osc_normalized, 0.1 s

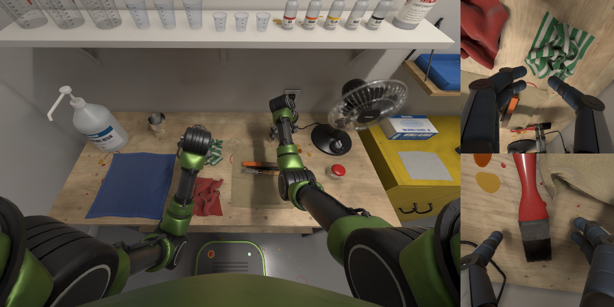R 683 -277 938, 0 0 -100, -31 95 0, 103, tips 0 -61 146, 12 60 147, -12 58 146. L 516 107 1042, 17 -5 -98, 95 26 15, 31, tips 0 24 145, 12 -23 146, -12 -23 146. Base. Head 0 58. Camera 103 0 1677, 53 0 -85, 0 -100 0

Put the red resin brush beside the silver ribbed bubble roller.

[0.001, 0.000, -0.008, 0.000, 0.000, 0.000, -0.30, 0.000, 0.024, 0.001, 0.000, -0.024, 0.001, 0.000, -0.026, 0.001, 0.000, 0.000, 0.000, 0.000, 0.000, 0.000, 0.51, 0.000, 0.000, 0.000, 0.000, 0.000, 0.000, 0.000, 0.000, 0.000, 0.000, 0.000, 0.000, 0.000, 0.000]
